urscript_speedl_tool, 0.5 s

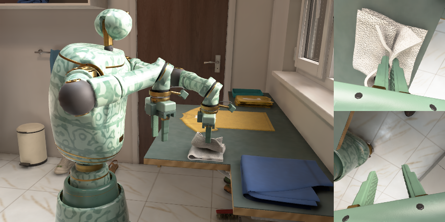R -21 338 964, -1 100 0, 59 1 -81, 44. L 168 419 1151, 2 99 14, -16 14 -98, 5. Base. Camera 1289, 0 26 97, 100 -1 0

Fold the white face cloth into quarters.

speedl(in_tool([0.000, 0.000, 0.000, 0.00, 0.00, 0.00]), a=5) # right
rq_move(153) # right
speedl(in_tool([-0.001, 0.039, 0.049, 0.05, 0.00, 0.00]), a=5) # left
rq_move(255) # left
set_base([0.000, 0.000, 0.000])
